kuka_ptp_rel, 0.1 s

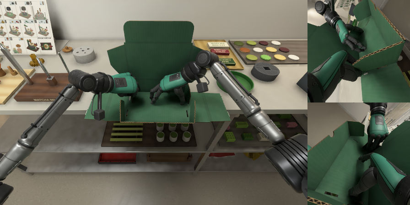R joints 49 22 -36 81 70 -81 -51, 531 -56 865, 2 3 -100, 11 99 3, 96, tips 14 -12 122, 24 106 124, 5 107 125, -10 40 67, -21 39 60. L joints 33 32 -30 104 54 -59 -51, 553 90 884, 50 -1 -87, -23 96 -14, 0, tips 11 -39 123, 20 -50 125, 6 -51 124, -10 -43 56, -22 -41 51. Torso joints 253. Base. Head 0 41. Camera 126 -1 1305, 67 0 -74, 0 -100 0

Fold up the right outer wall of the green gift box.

R: SET_index({index_x 0.0, index_y -1.0, index_z 0.4})
R: SET_middle({middle_x 1.4, middle_y -3.5, middle_z 0.8})
